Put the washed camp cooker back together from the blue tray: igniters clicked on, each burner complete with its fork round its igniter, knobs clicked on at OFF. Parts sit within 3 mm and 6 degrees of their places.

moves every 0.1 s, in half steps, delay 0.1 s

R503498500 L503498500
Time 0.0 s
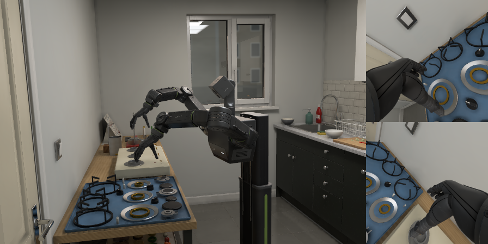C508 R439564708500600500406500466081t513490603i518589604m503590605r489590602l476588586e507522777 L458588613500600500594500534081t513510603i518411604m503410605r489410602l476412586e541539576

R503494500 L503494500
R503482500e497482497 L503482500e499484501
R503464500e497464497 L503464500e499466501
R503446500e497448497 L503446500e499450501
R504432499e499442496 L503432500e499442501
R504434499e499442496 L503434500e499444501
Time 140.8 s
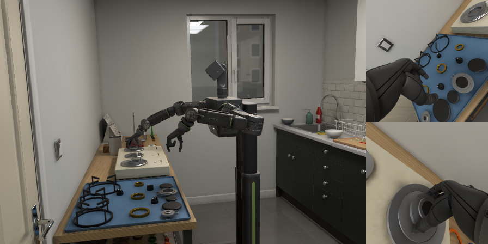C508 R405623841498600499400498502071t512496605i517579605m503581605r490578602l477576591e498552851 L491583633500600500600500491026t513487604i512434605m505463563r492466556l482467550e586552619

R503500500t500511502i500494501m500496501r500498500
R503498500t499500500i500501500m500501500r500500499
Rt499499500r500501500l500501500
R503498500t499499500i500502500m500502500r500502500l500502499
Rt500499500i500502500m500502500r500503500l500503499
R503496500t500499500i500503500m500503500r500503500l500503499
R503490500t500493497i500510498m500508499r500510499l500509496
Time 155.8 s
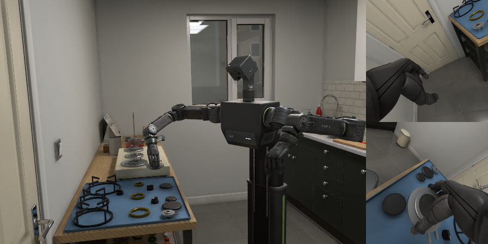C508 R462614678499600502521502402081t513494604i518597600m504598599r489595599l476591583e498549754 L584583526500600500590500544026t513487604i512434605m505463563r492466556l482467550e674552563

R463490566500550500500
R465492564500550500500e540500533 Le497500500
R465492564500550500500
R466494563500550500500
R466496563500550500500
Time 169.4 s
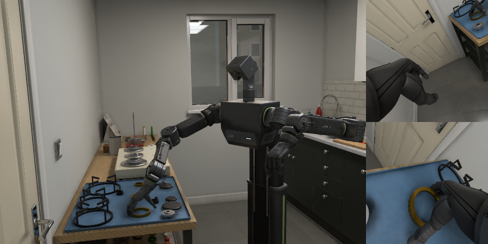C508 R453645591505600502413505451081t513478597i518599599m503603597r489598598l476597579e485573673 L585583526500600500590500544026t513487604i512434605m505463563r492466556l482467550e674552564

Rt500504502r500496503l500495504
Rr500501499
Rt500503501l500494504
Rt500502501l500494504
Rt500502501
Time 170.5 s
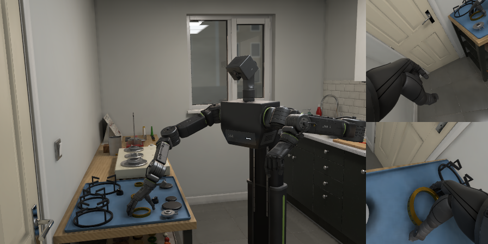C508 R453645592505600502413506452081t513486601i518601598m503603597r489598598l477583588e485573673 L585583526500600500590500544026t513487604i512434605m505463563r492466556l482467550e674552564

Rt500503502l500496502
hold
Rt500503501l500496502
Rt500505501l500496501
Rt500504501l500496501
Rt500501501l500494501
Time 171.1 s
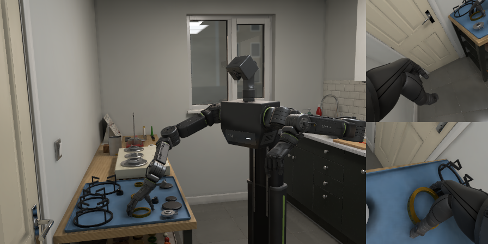C508 R453645591505600502413505452081t513491603i518601598m503603597r489598598l477576591e485573673 L585583526500600500590500544026t513487604i512434605m505463563r492466556l482467550e674552564

Rt500499500l500494500
Rt500500501
Rt500502500l500495500
Rl500494500
Rt500501500l500494500
Rt500499500l500494500
Rt500498500l500494500
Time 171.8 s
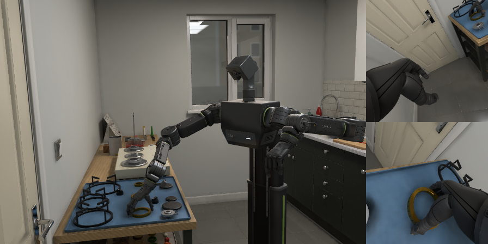C508 R453645591505600503413505451081t513493604i518601598m503603597r489598598l477566591e485573673 L585583526500600500590500544026t513487604i512434605m505463563r492466556l482467550e674552564

Rt500499500l500494500
Rt500501500l500494500
Rl500495500
Rl500495500
Rl500495500
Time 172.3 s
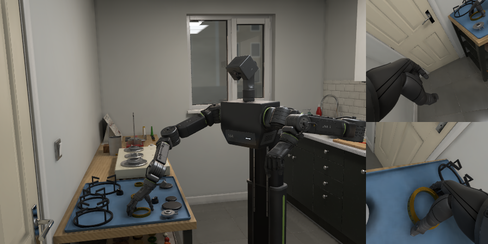C508 R453645591505600502413506452081t513493604i518601598m503603597r489598598l477558591e485573673 L585583526500600500590500544026t513487604i512434605m505463563r492466556l482467550e674552564

Rt500499500l500495500
Rl500496500
Rt500503500l500496500
Rt500507500l500496500
Rt500506500l500496500
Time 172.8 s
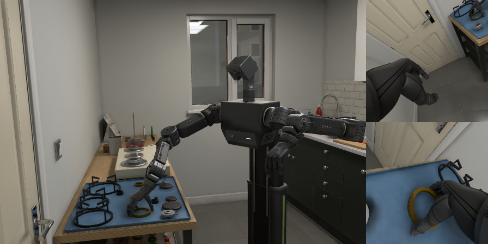C508 R453645592505600502413506452081t513493604i518601598m503603597r489598598l477551591e485573673 L585583526500600500590500544026t513487604i512434605m505463563r492466556l482467550e674552564

Rt500505500l500496500
Rt500504501i499495502m500499500r500499500l496523501
Rt500513501i499490504m500497501r500498501l499545491
Rt501523500i499486505m500494502r500497501
Rt501526499i500487505m500494502r501497501l501521492
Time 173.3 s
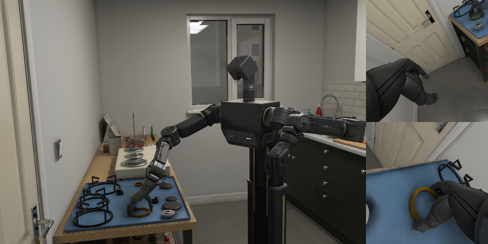C508 R453645591505600502413506452081t513500605i517598599m503602597r489598598l475567593e485573673 L585583526500600500590500544026t513487604i512434605m505463563r492466556l482467550e674552564

Rt501523499r501492503l501508495
Rt500525498i500487505m500493503l501500500
Rt500524497r502491503
Ri499488504l500499501
Rt500525497
Ri499489503m500495502
Ri499490503
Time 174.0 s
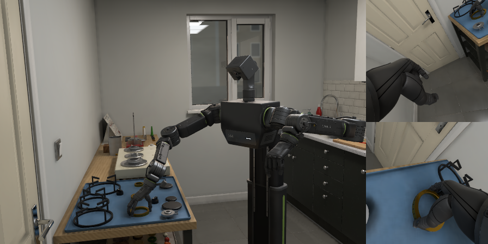C508 R453645592505600502413505452080t514504605i518594601m503599599r488598597l476590584e485573673 L585583526500600500590500544026t513487604i512434605m505463563r492466556l482467550e674552564

Rt499518499i499493502m500497501r502495502
Rt500505500i500498501m500499500r501498501
Rt500499500i500501500m500500499r500501500l500501500
Rt500499500i500501499m500501499r500501499l500502499
Rt500499500i500502499m500502498r500502498l500503498
Rt500499500i500502498m500503498r500503498
Rt500492499i500506496m500507495r500506495l500505496
Rt500483496i499511492m500509494r501509493l500507494
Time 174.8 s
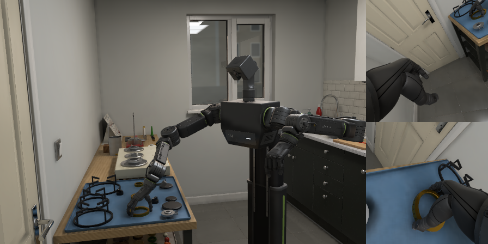C508 R453645592505600502413506452081t514501605i519596600m503602597r488602595l476593582e485573673 L585583526500600500590500544026t513487604i512434605m505463563r492466556l482467550e674552564

Rt500476491i499513491r501509493l499509491
Rt498476487l498510489
Rm500502499l498507492
Rt499492493l499503496
Rt501497496i500500499l500501499
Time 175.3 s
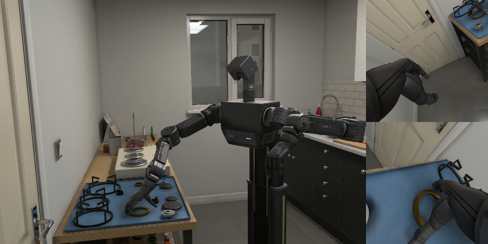C508 R453645591505600502413506452081t512472592i518610590m503610591r489611588l475604571e485573673 L585583526500600500590500544026t513487604i512434605m505463563r492466556l482467550e674552564

hold
Ri500499501
Ri500499501
Rr501499501
hold
Rm500499501
Rr500499500
R500496503
R500490503
R500480503
R500466503
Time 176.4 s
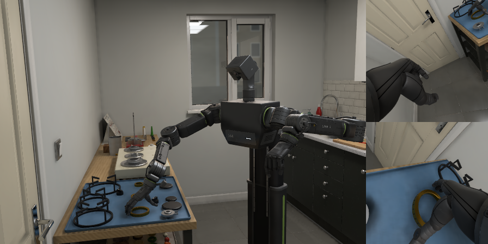C508 R453645591505600502413506452081t513470590i518609591m503609592r490610589l474604571e485573673 L585583526500600500590500544026t513487604i512434605m505463563r492466556l482467550e674552564

R500454503
R501448504
R501448504
R501456501
R501468501
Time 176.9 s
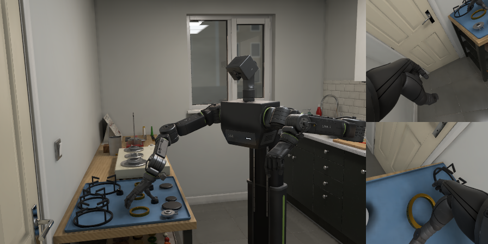C508 R453636592505600502413505452081t513470590i518609591m503609592r490610589l474604571e483570675 L585583526500600500590500544026t513487604i512434605m505463563r492466556l482467550e674552564

hold
hold
hold
hold
R497508514
R495522524
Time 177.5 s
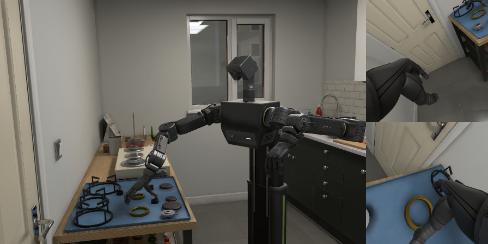C508 R453632591505600502413506452081t513470590i518609591m503609592r490610589l474604571e482568675 L585583526500600500590500544026t513487604i512434605m505463563r492466556l482467550e674552564

R495544524
R497560517499500501500e509524497
R500562508
R501550504
R501530504
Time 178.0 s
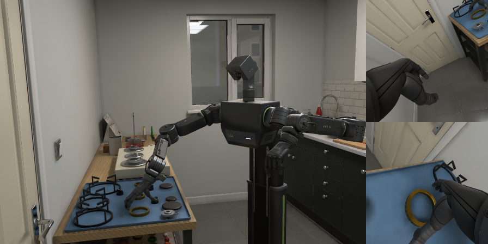C508 R452641594505600502413505452081t513470590i518609591m503609592r490610589l474604571e483571676 L585583526500600500590500544026t513487604i512434605m505463563r492466556l482467550e674553564

hold
hold
Rt499502502i500497502m500497502r500498502l501497503
Rt499504504i500495504m500495504r500496504l501496505
Rm500495504r500496504
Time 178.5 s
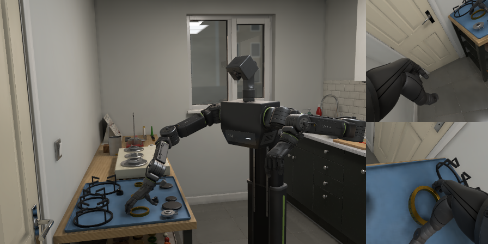C508 R452645595504600502413505452081t513470590i518607592m503608593r490609589l475603573e484573676 L585583526500600500590500544026t513487604i512434605m505463563r492466556l482467550e674553564

Rt500503503i500496503m500495504r500495504l501497503
Rt500502502i500495504m500495504r500494504l501496504
Rt500502502m500495504r500494504l501496504
Rt500503502i500495503m500499500r500494504l500496504
Rt500503502i500494504m500501499r500495503l500495504
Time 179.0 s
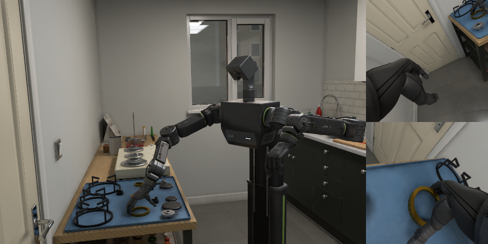C508 R452645595504600502413505452081t512475595i517601597m503601599r490601596l476597579e484573676 L585583526500600500590500544026t513487604i512434605m505463563r492466556l482467550e674553564

Rt500504502i500496502r500495503l500495504
Rt500504502i500500499r500495503l500496503
Rt500504503i500502499r500495503l500496503
Rt500504503i500502499r500495503l500495503
Rt500504502i500502499r500495502l500495503
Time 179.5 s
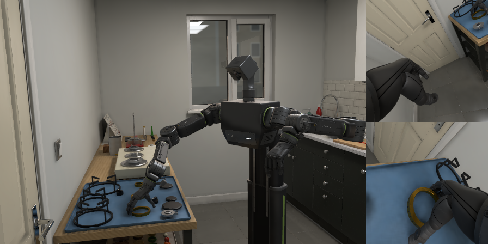C508 R452645595504600502413505452081t512481599i518599598m503602598r490594600l476591584e484573676 L585583526500600500590500544026t513487604i512434605m505463563r492466556l482467550e674553564

Rr499500500
Rt500505503r500502499
Rt500503502
Rt500503502
Rt500507503
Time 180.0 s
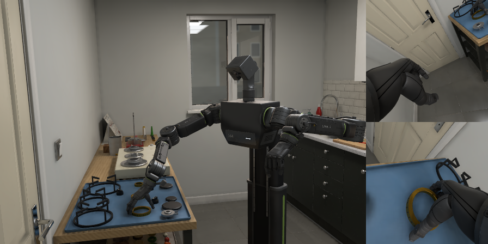C508 R452645595504600502413505452081t512486602i518600597m503602598r490593601l477586586e484573676 L585583526500600500590500544026t513487604i512434605m505463563r492466556l482467550e674553564

hold
Rt500505502l500504498
hold
Rt500498499
Rt500504501i500497501m500498501r500502498l500504497
Rt501514503i500493503m500495502
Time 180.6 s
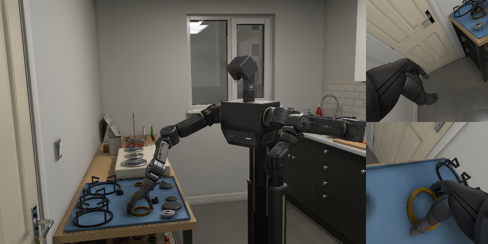C508 R452645595504600502413505452081t512492604i518600597m503602598r490594601l476590584e484573676 L585583526500600500590500544026t513487604i512434605m505463563r492466556l482467550e674553564

Rt501525503i500489504m500493502
Rt501525502i500490504m500493502r500498501
Ri500489504r500498501
R501500501i499488504
Rt500519501m500494501r500497501
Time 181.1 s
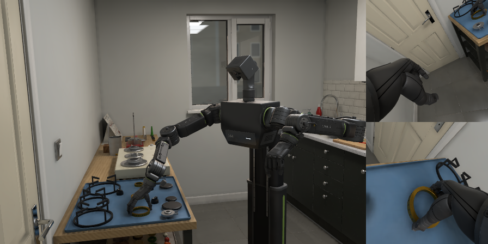C508 R452645595504600502413505452081t513500606i518598599m503599599r490595599l477592583e484573676 L585583526500600500590500544026t513487604i512434605m505463563r492466556l482467550e674552564

hold
Ri500487504
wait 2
R500486503
R500468503
R498442507
R497418514
